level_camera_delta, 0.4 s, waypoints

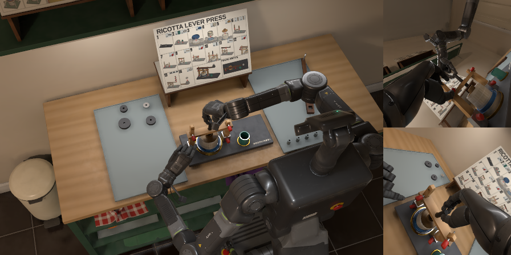R 95 1503 928, 0 100 1, -74 -1 67, 7, tips 16 35 125, 24 57 126, 6 57 125, -10 43 56, -22 42 51. L 19 1541 820, 38 36 85, -47 87 -15, 16, tips 15 -25 124, 15 -69 126, 7 -44 74, -10 -40 66, -22 -39 59. Base. Camera 1708, 1 86 51, 100 -1 0

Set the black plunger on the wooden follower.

R500511500498499500493t503520493i497486494m500493497r500499500l501499500 L500500500500499500501t500500500i499500500m500500500r500500500l501499499 B500500500
